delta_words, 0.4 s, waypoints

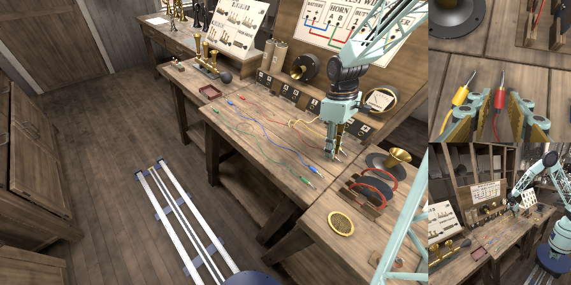R 499 573 460, 22 94 -27, -79 0 -62, 30. Camera 603, 0 75 66, 100 0 0

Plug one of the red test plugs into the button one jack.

R right 0 tipaway 0 close 29
